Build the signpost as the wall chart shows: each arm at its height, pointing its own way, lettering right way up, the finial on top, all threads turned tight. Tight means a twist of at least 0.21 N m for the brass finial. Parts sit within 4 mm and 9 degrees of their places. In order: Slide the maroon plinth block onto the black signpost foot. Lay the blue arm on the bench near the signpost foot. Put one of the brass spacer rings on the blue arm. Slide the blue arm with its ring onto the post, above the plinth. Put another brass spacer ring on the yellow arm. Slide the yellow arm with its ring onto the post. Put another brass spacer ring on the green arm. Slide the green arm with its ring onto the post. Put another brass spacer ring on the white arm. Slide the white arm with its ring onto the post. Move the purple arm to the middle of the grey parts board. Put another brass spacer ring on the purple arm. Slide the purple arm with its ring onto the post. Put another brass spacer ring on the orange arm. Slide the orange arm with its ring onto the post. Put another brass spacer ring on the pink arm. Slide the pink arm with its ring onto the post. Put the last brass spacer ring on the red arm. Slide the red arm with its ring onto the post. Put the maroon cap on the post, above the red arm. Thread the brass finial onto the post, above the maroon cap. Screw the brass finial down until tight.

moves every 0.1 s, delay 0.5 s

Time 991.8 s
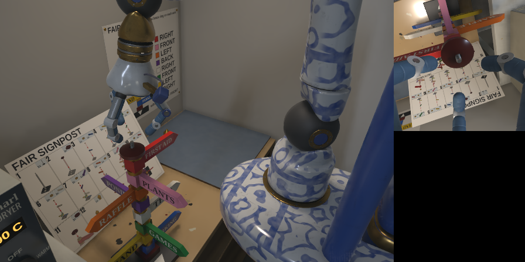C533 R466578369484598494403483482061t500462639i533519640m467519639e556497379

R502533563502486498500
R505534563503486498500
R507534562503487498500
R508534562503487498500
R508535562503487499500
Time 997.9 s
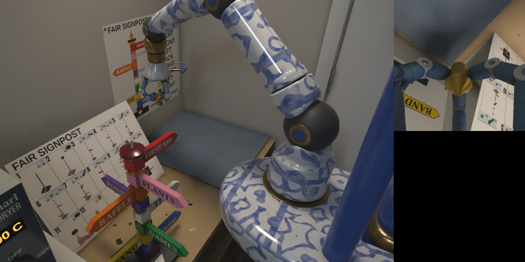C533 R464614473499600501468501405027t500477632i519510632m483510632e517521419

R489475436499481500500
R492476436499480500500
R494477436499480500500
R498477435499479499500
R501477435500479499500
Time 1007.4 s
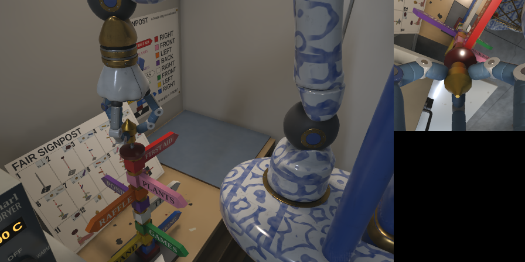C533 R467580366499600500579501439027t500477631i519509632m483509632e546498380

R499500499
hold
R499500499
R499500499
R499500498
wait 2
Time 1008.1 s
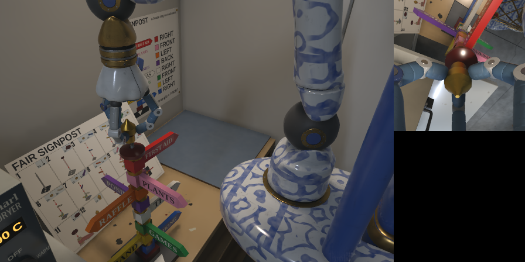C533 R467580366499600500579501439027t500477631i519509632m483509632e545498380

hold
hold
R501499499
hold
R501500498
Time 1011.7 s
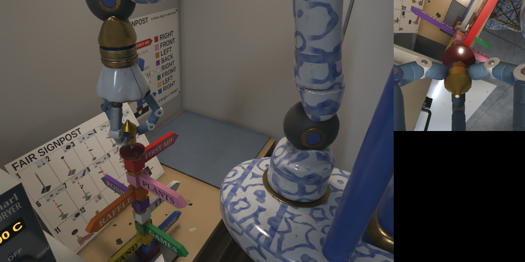C533 R468580365500600500579500439027t500476632i519509632m482509632e546498380

R500501500
R500501500
R500501500
R500501500
R500501500
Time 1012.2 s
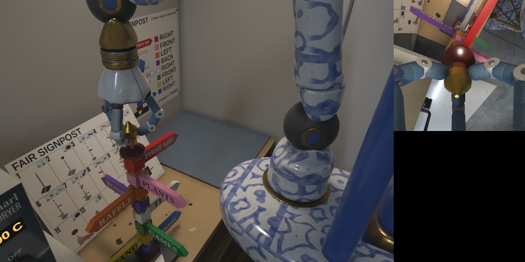C533 R468580365500600500579500439027t500476632i519509632m482509632e546498380

R500502500
R500502500
R500502500
hold
R500500500
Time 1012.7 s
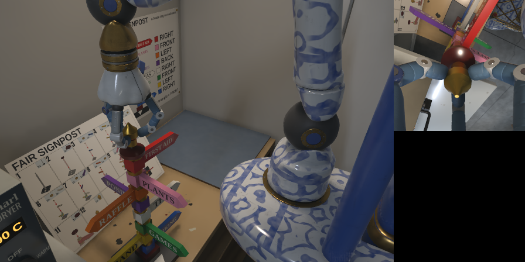C533 R468581365500600500579500439027t500476632i519509632m482509632e546498380

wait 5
R500500500500523500500
R500500500500546500500t500508496i491493494m507495495
R500500500500556500500
R500500500500557499500m508495495
R501500500500558499500
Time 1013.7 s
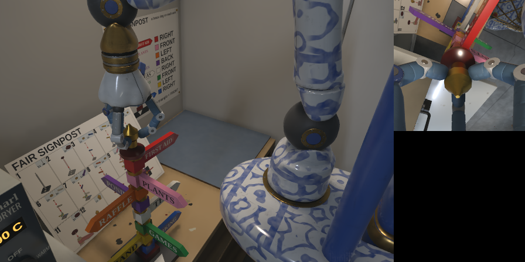C533 R468582365499600500579500439027t500477632i519509632m482509632e546498380

R501500500500558500500
R501500500500558500500
R502500500500558500500
R502500500500557500500
R502500499500557500500
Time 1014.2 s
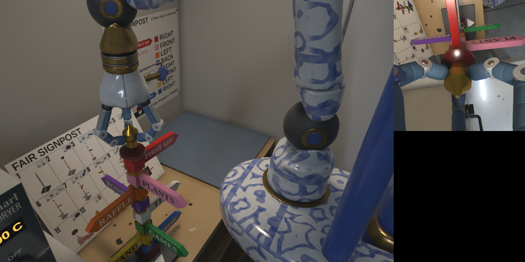C533 R468582365499600500518501402026t500477632i518509632m482509632e545498379

R502500499500557500500
R502500499500558500500
R502500498500558500500
R502500498500558500500
R502500498500557500500
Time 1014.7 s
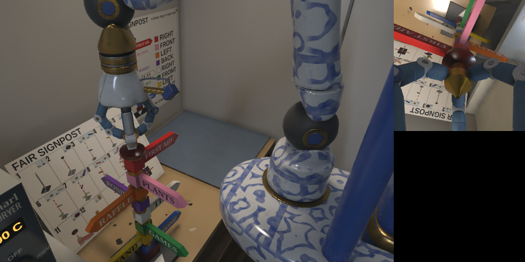C533 R467582365500600501417501444026t500477632i518510632m482509632e545498379

R502500498500557500500
R502500497500557500500
R501500497500557500500
R501500497500558500500
R501500497500558500500
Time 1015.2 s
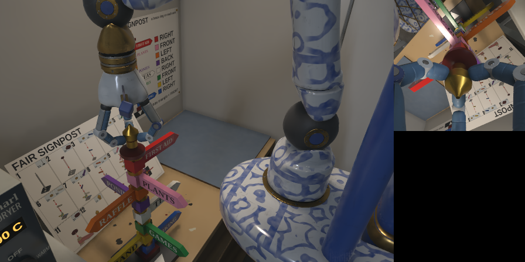C533 R468582365501600501406501534026t500478632i518510632m482510632e544498379

R501500497501557500500
R500500497501557500500
R500500497500557500500
R500500497500554500500
R500500498500534500500
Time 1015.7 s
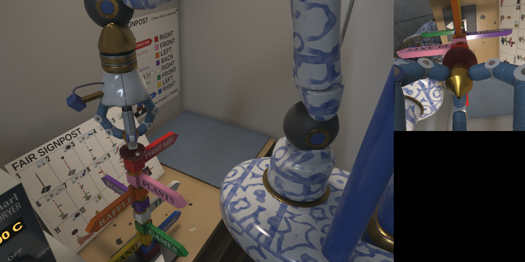C533 R468582365502600499482501598026t500478631i519510632m483510632e544498379

R499500498500513500500
hold
hold
R500500500500500500500
Rm507492494
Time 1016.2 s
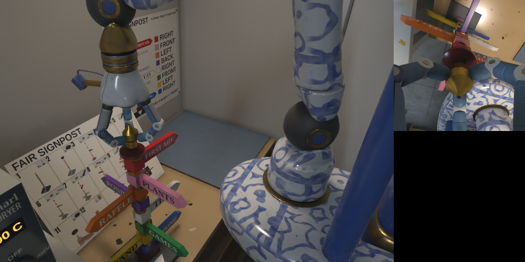C533 R468582365501600499579500561026t500478631i519510632m483510632e545498378

hold
hold
R500499500
hold
hold
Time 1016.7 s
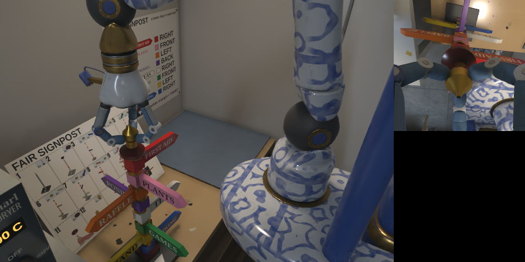C533 R468582365501600499583500556026t500478632i519510632m483510632e545498378

hold
Rt500506497i491494495m507494495
R500500500t500503499i495497498m504497498
Rt500499500i499500500m501500500
Ri501500500m499500500
Rt500499500i501501500m498501500
Rt500498499i502501499
Rt500497500i503501500m497501500
Rt500496500i504502500
Rt500498500i502502500m496502500
Rm497502500
Rt500500501i500501500m498502500
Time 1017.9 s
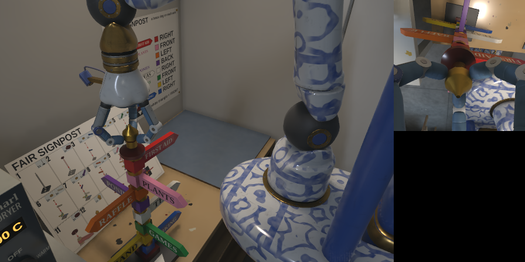C533 R468582365501600499582500557030t500475632i520511632m481510632e545498378

R500500499500484500500
R499500498500460501500i500501501
R499500498500443501500
R499500500500438500500
R499500501500439500500
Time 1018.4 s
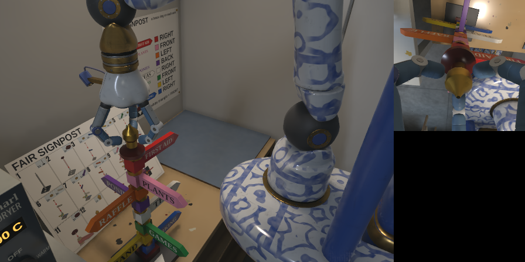C533 R468582365501600499582500557038t500472632i524513632m477512632e545498378

R499500500500439500500
R500499500500438500500
R500499500500438500500
R500500501499439500500
R500500500499439500500
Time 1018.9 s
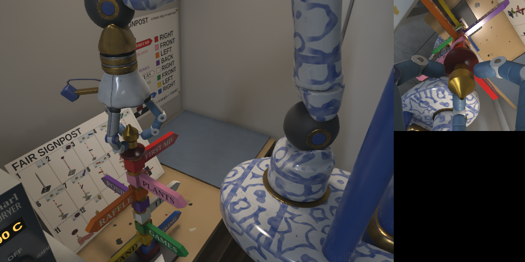C533 R468582365501600500515500599039t500472633i524514633m477513632e545498378

R500500500500438500500
R500500500500438500500
R500500500500439500500
R500500501500439500500
R500499500500438500500
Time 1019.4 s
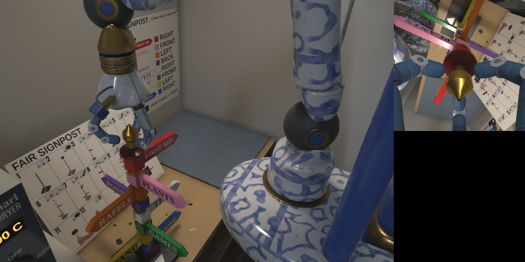C533 R468582365501600500418501557039t500472633i524514633m477513632e544498379

R500499500500438500500
R500500500500438500500
R500500500500438500500
R500500500500438500500
R500500500500439500500
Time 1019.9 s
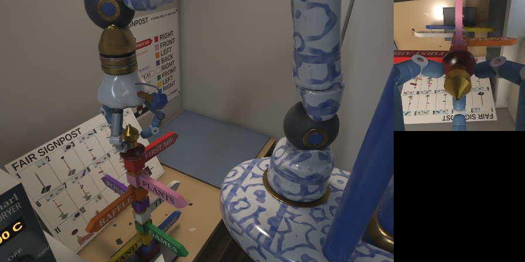C533 R468582365500600501413501450039t500472633i524514633m477513632e545498379

R500500500500439500500
R501500500500439500500
R501500500500439500500
R500499500499439500500
R500499500499454500500
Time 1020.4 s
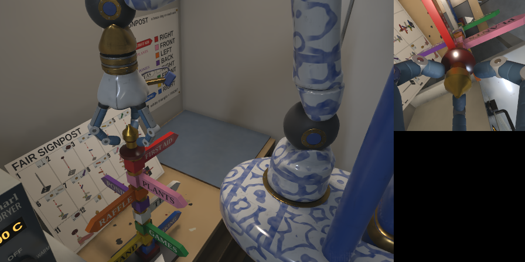C533 R468582365500600500519500402039t500472633i524514633m477513632e545498380

R500500500500478500500
R500500500500494501500
hold
hold
Rt500501500i499499500
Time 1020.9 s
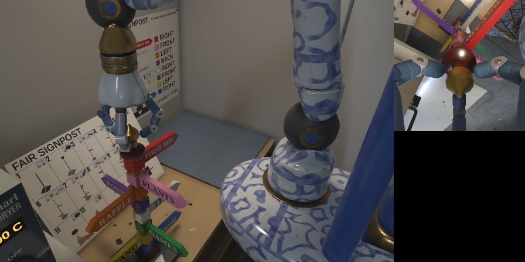C533 R468582365500600499592499461039t500472633i524514633m477513632e545498380

Rt500506500i496497500m504498500
Ri496497500
Ri495497500m504498500
Rt500503500i500500499m504498500
Rt500500499i497498498m502499499
Rt500503497i493496495m505497496
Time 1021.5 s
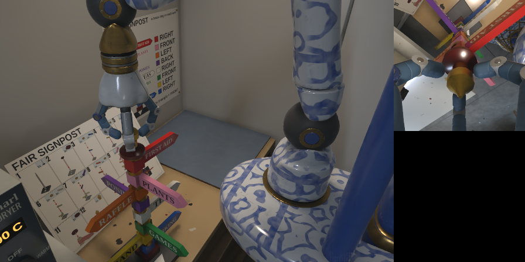C533 R468582365499600499596500471039t500472633i523514633m477513632e545498380

Rt500505496i489494494m507495495
Rt500504498i492495496m505497497
R500499500500516500500t500503498
R500499500500540500500t500504498i492495495m505497497
R500499500500556499500t500503498i492496496m504498498
R500499500500561499500t500504497i491496495m505497497
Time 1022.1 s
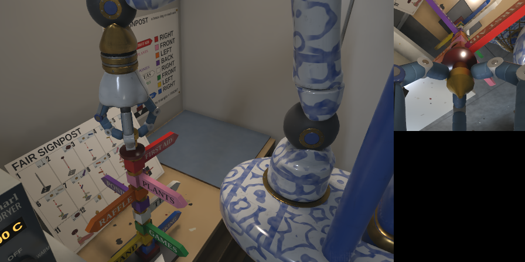C533 R468582365500600499596500471029t500477632i521512633m482511632e545498380

R500499500500562500500t500505497i491495494m506497496
R501499500501561500500t500506497i490495494m507496496
R501499499500561499500
R501499499500562499500
R501499499500562500500
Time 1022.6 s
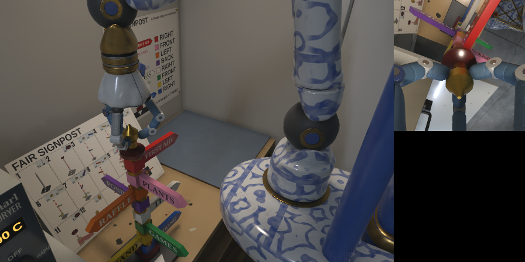C533 R468582365499600499571500430027t500478632i520511632m483510631e545498380

R501499499500562500500
R501499499500562500500
R501499499500562500500
R501499498500561500500
R501499498500562500500
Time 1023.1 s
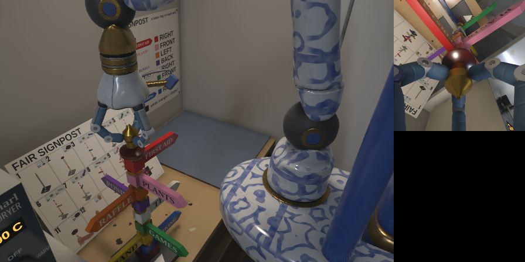C533 R467582365500600500468500405027t500478632i519511632m482509631e545498380

R501499498500562500500i492494495m509496495
R501499498500561500500
R500499498500561500500
R500500498500562500500
R500500497500562500500
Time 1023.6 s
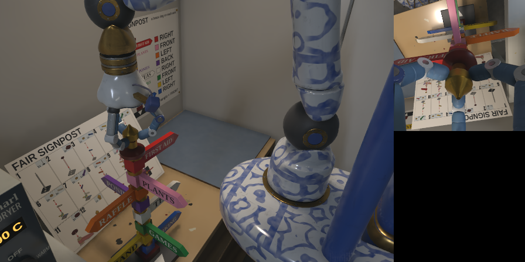C533 R468582365500600501401501487027t500478632i518511632m482509631e544498379

R500499497500562500500
R500499498500561500500
R500500498500561500500i492493494
R499500498501562500500i491493494
R499499498501561500500m508494495
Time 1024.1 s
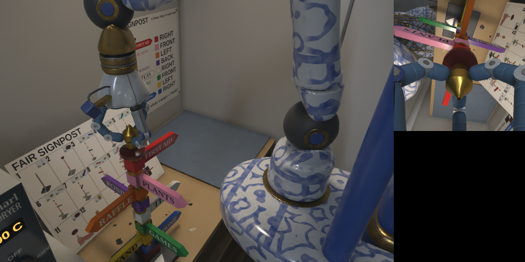C533 R468583365501600500446501584027t500478631i518511632m482510631e544499379

R499499498500546500500
R499500498500522500500
hold
hold
R500500500500500500500
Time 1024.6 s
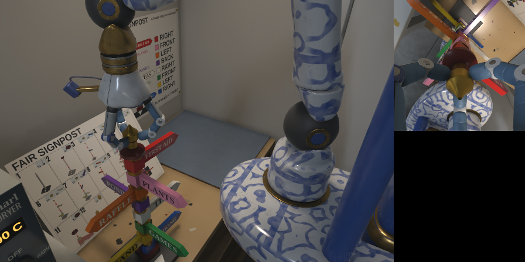C533 R468583365501600499552500586027t500479631i519511632m483511631e544498379

hold
hold
hold
hold
R500500500i490495494m507494496
hold
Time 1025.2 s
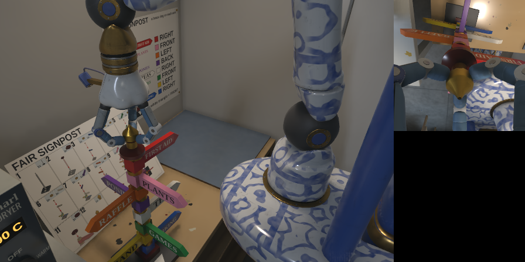C533 R468583365501600499582500557027t500478631i519510632m483511631e545498378

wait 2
Rt500503498i493496496m505496497
Rt500501499i498499499m501499499
Rt500499500i501500500m499500500
Rt500499500i501501500m499501500
Rt500498500i501501500m498501500
Rt500497500i502501500m498501500
Rt500497500i503502500m497502500
Rm498501500
Rm498501500
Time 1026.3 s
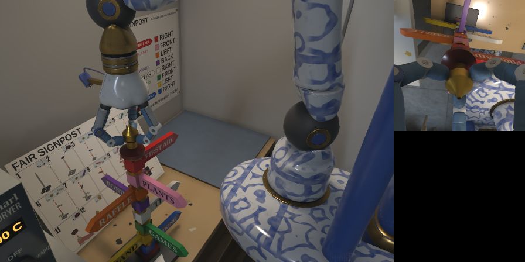C533 R468583365501600499582500557029t500477632i520511632m481511631e545498378

Rt500499501m498501501
R500499500500493500500
R499499499500470500500
R499499499500449500500
R499500499499440500500
R500500500499438500500
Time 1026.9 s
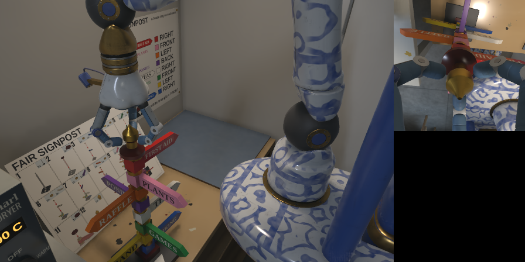C533 R468583365501600499582500557037t500473631i524513632m478513632e545498378

R500500501500438501500
R500500501500439501500
R500499501500439500500
R500500500500439500500
R500500500500438500500
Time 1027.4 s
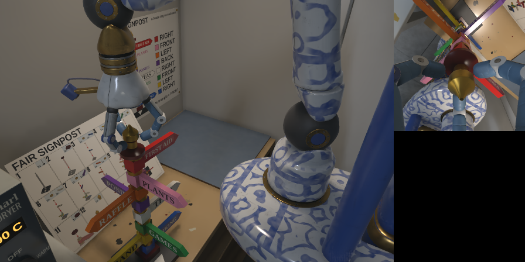C533 R468583365502600499524500597039t500473632i524513632m477513632e544499379

R500500500500438500500
R500499501500438500500
R500500500500439499500
R500500500500439499500
R499500500500438500500
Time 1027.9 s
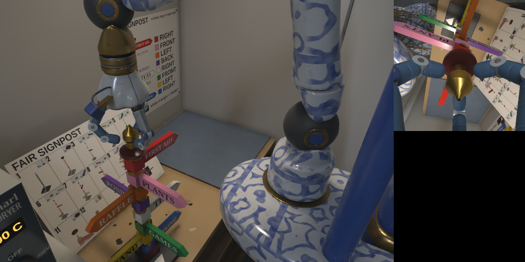C533 R468583365501600501423500564039t500473632i524513632m477513632e544499379

R500500500499438500500
R501500500500439500500
R500500500500439500500
R500499500500438500500
R500499500500438500500
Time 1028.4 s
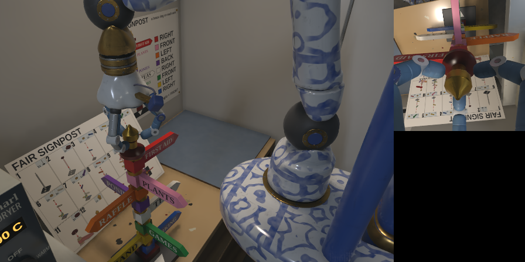C533 R468583365501600501409501458039t500473632i524513632m477513632e544499379

R500500500500438500500
R500500500500439500500
R500500500500439500500
R501500500500438500500
R501500500499445500500
